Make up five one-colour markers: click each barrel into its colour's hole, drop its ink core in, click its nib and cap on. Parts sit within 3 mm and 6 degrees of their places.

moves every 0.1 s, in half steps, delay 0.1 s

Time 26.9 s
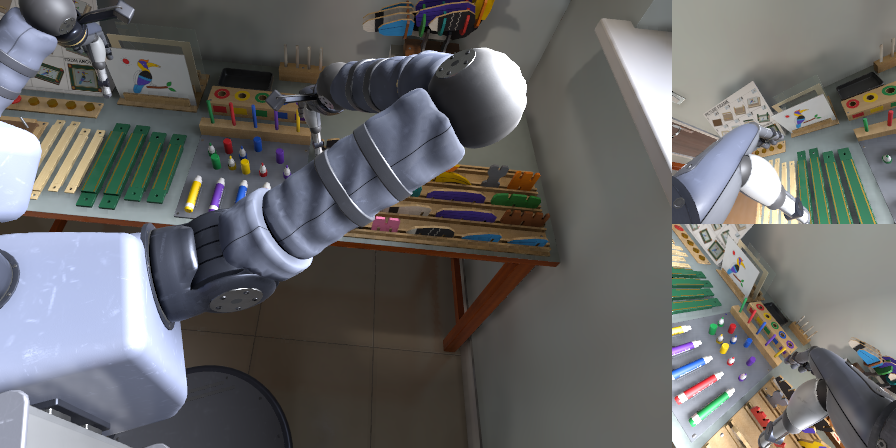C555 R497662419500600500472500596096t515488623i521606624m504606625r487607622l472604602e538569338 L393646438500600500528500404096t515512623i521394624m504394625r487393622l472396602e350636363

hold
B500500497
B501500491
B501500481
B502500471
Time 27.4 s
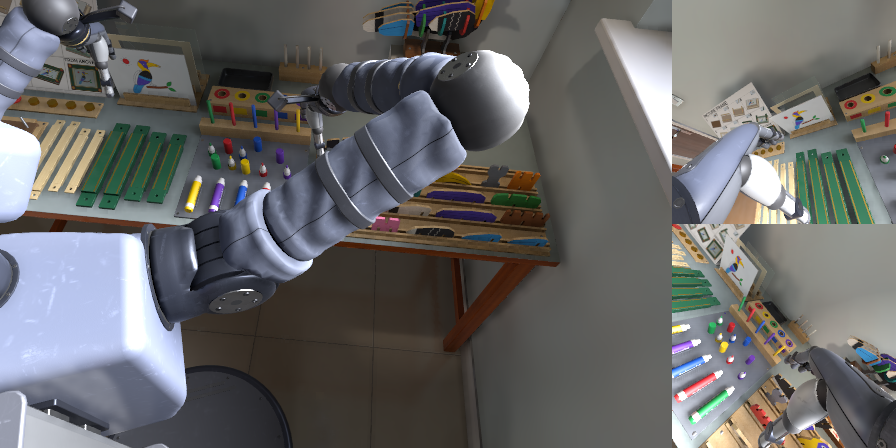C555 R499661418500600500473500596096t515488623i521606624m504606625r487607622l472604602e539569337 L396646438500600500527500404096t515512623i521394624m504394625r487393622l472396602e351636364

R503500498 L504500499 B502500462
B503500453
R502500499 B504500446
R502500499 B504500439
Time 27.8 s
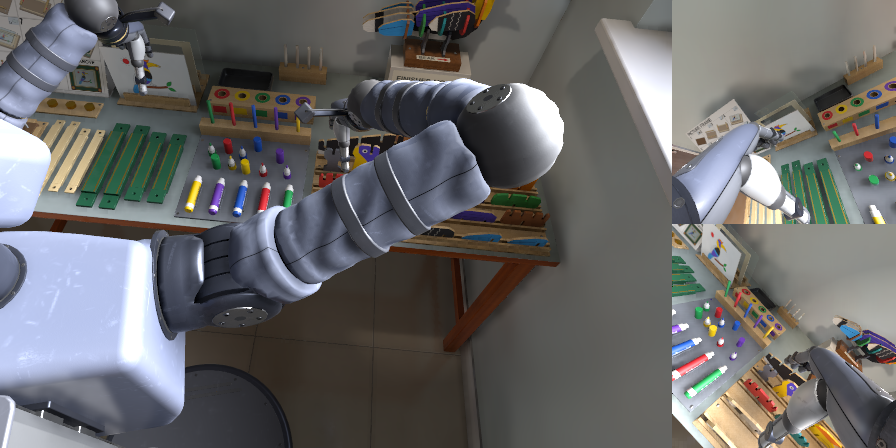C555 R515662409500600500485500599096t515488623i521606624m504606625r487607622l472604602e544569326 L415646442500600500515500401096t515512623i521394624m504394625r487393622l472396602e359636373

L501500502 B504500433
B505500427
L503498498 B505500423
B505500420
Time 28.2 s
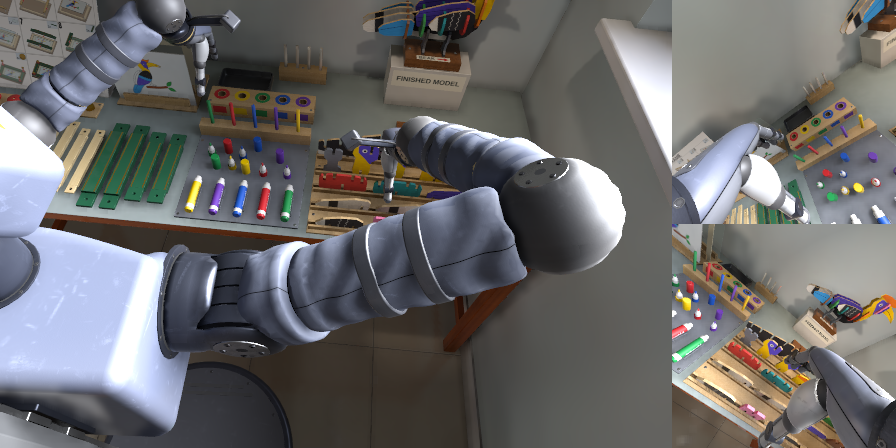C555 R541662387500600500508500600096t515488623i521606624m504606625r487607622l472604602e550569297 L451646442500600500492500400096t515512623i521394624m504394625r487393622l472396602e384636389

B506500418
R500498497 B506500417
B505500417
B505500419
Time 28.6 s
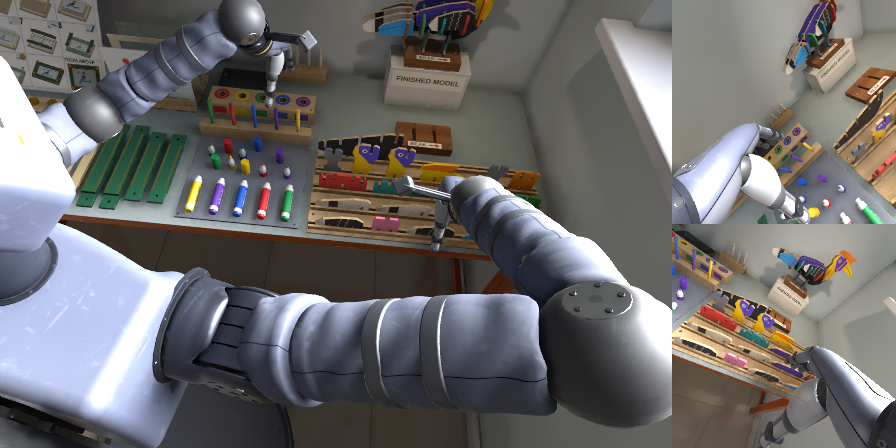C555 R560662362500600500529500596096t515488623i521606624m504606625r487607622l472604602e550569276 L484647435500600500471500404096t515512623i521394624m504394625r487393622l472396602e403636396

B506500421
B505500424
R500500503 B505500429
B504500435
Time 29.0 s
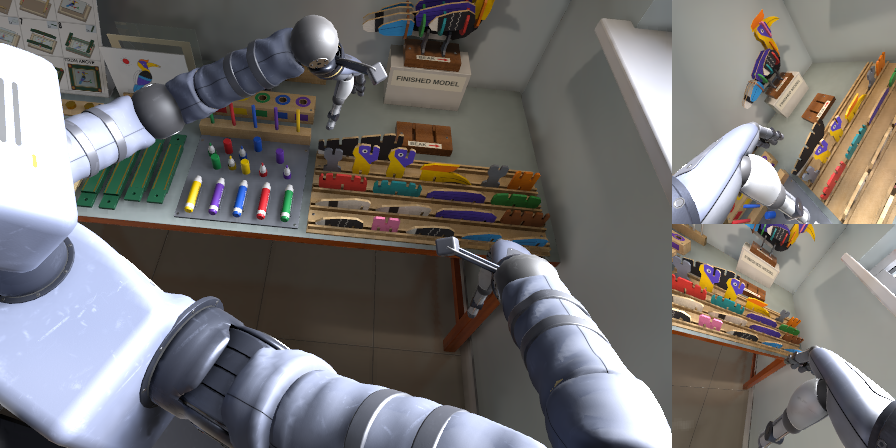C555 R575662328500600500553500585096t515488623i521606624m504606625r487607622l472604602e542569243 L520647418500600500447500415096t515512623i521394624m504394625r487393622l472396602e436636401

B504500441
B504500449
R498498501 B503500457
L498500504 B502500466
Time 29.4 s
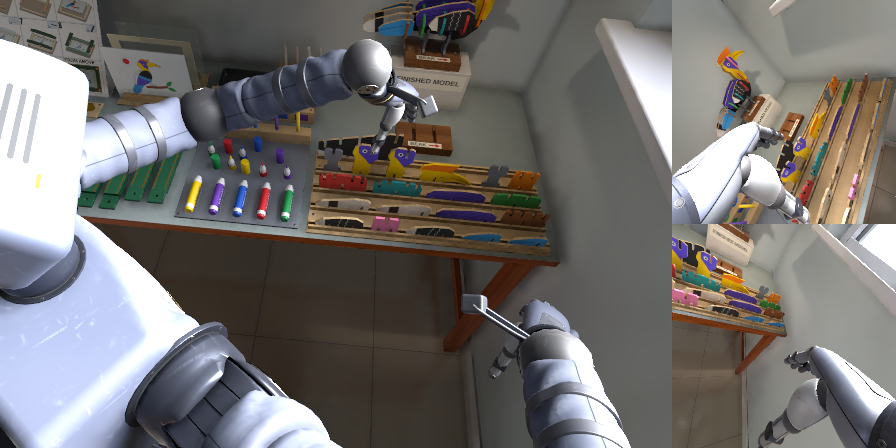C555 R579662307500600500564500577096t515488623i521606624m504606625r487607622l472604602e536569230 L538646404500600500436500423096t515512623i521394624m504394625r487393622l472396602e450636400

B502500475
R498500501 B502500485
R499500506 L497500502 B501500493
hold
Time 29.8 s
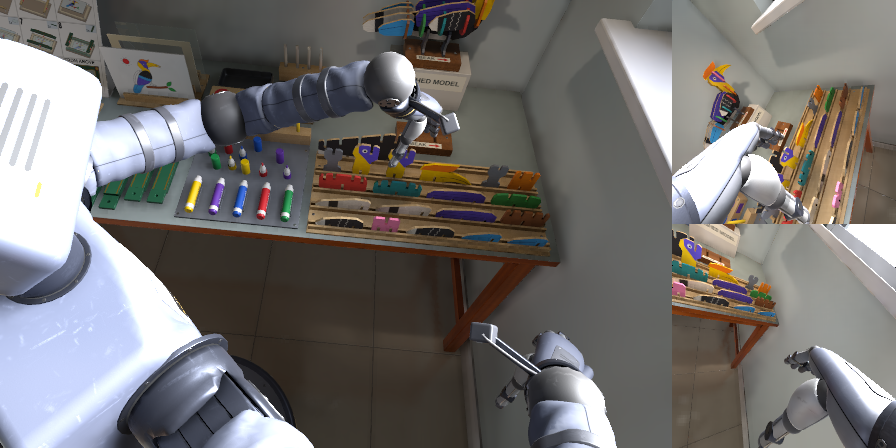C555 R581662298500600500569500572096t515488623i521606624m504606625r487607622l472604602e531569222 L546646397500600500431500428096t515512623i521394624m504394625r487393622l472396602e460636398

hold
hold
R499500498
hold
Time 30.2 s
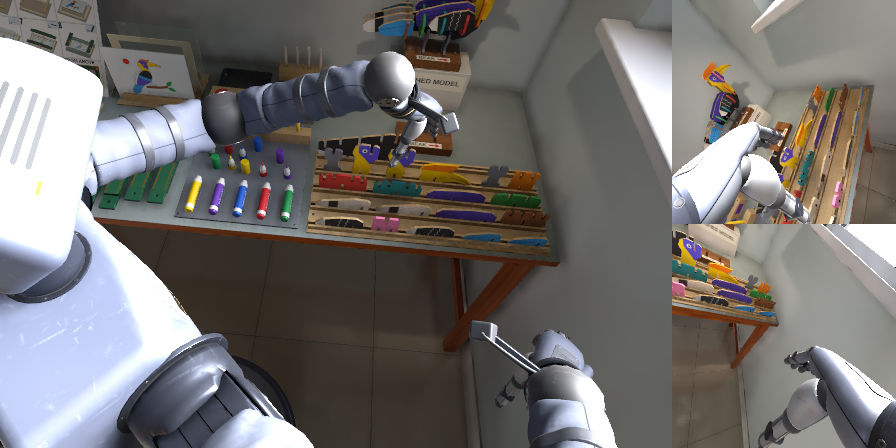C555 R580661298500600500569500572096t515488623i521606624m504606625r487607622l472604602e531569222 L545646397500600500431500428096t515512623i521394624m504394625r487393622l472396602e459636398

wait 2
Li499500500m500507500r500502500
Li497500500m500533494r500520501l501508504
Li495500500m501555473r501552487l503537506
Li495500500m502551457r502562458l507561486
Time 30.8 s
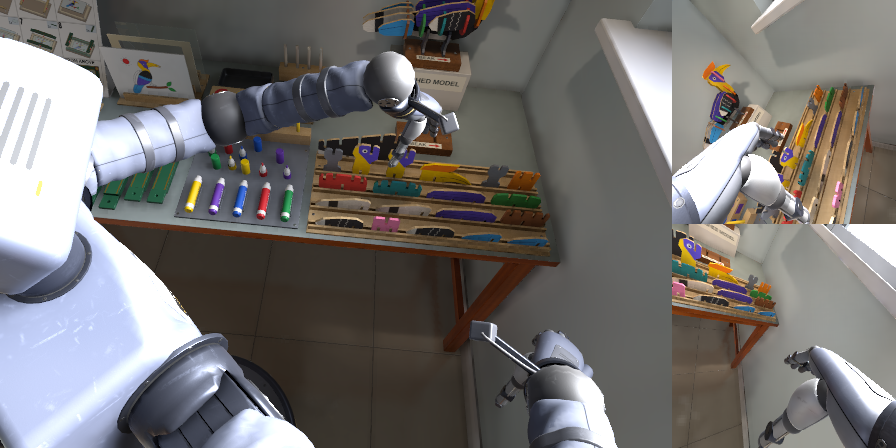C555 R580662298500600500569500572096t515488623i521606624m504606625r487607622l472604602e531569222 L545646398500600500431500428092t515512623i519394624m504416623r487406623l472401605e459636398

Lm502528460r502542447l506554460
Lr502515460l505527456
Lm501503492r501502486l501504473
Lm500501495r500500498l500500491
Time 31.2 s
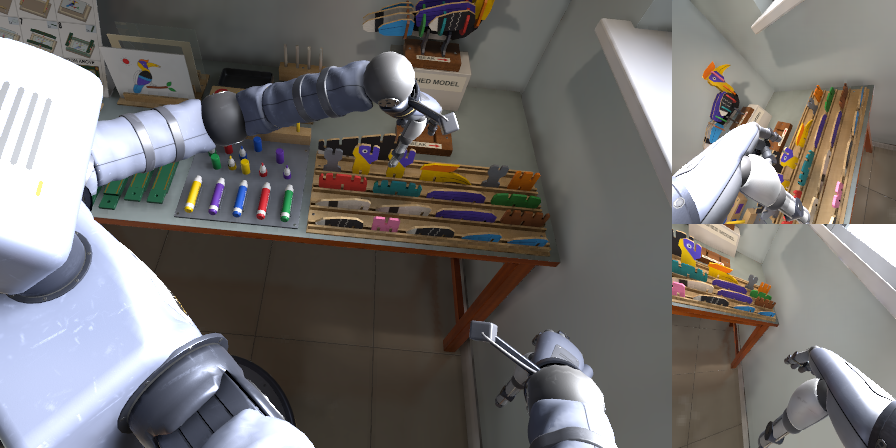C555 R580662298500600500569500572096t515488623i521606624m504606625r487607622l472604602e531569222 L545646398500600500431500428072t515512623i515395624m506456579r490460571l479462572e459636398

Lm500500496r500500498
Lr500500498l500500498
Lr500500498
Lr500500498l501500498
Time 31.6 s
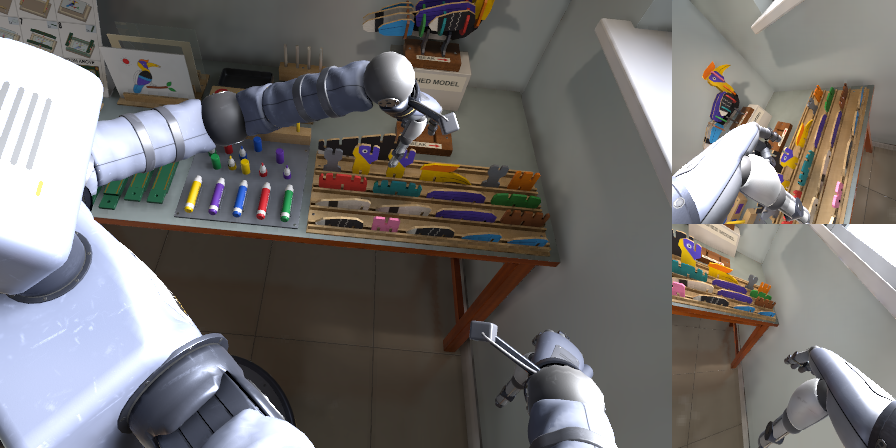C555 R580662298500600500569500572096t515488623i521606624m504606625r487607622l472604602e531569222 L545646398500600500431500428072t515512623i515395624m506456574r490460568l479462562e459636398

Ll500500498
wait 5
L470514507500506500500t500496501i500509502e470506530
L441530515498514501500t500488502i500517502e438514557
L420544523498520501500t500489501i500516501e419530562
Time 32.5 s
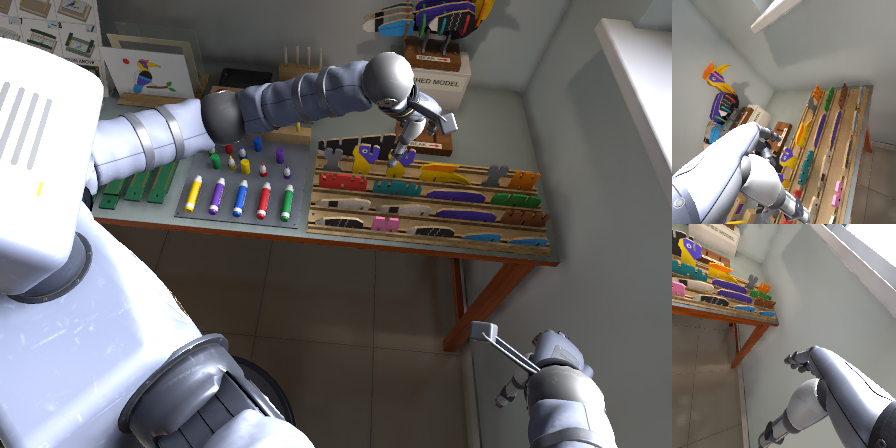C555 R581662298500600500569500572096t515488623i521606624m504606625r487607622l472604602e531569222 L544647398500600500430500429070t515511623i515397624m506456574r490460566l478461560e457637401

L411548525500522503500t500487500i500511500e407546553
L407552523498524504500t500490500i500511500e403550544
L408550522498524504500t500489500i500512500e398546537
L408550522500522503500t500488500i500511500e396540531
